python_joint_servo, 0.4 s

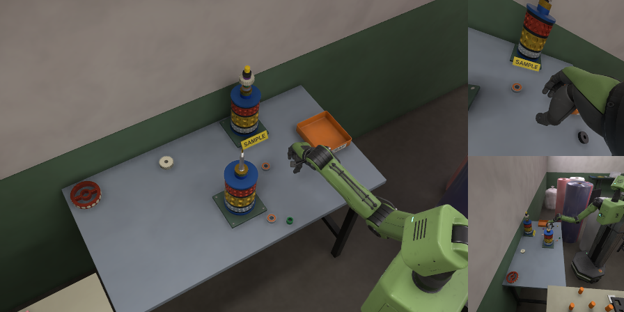R joints 23 21 90 -78 42, 603 -349 103, 12 6 -99, 74 -67 5, 46, tips 15 16 124, 23 77 125, 6 77 126, -10 40 66. Torso joints 663. Base. Camera 123 600 1590, 37 -45 -81, -76 -65 2
arm.servo_j([0.398, 0.368, 1.570, -1.365, 0.735])
arm.gripper.move(0.046)
arm.move_thumb(0.015, 0.016, 0.124)
arm.move_index(0.023, 0.077, 0.125)
arm.move_middle(0.006, 0.077, 0.126)
arm.move_ring(-0.010, 0.040, 0.066)
torso.move(0.663)
base.move(0.000, 0.000, 0.000)

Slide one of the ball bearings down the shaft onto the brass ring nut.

arm.servo_j([0.597, 0.261, 1.181, -1.183, 0.381])
arm.move_middle(0.006, 0.078, 0.126)
arm.move_ring(-0.010, 0.040, 0.067)
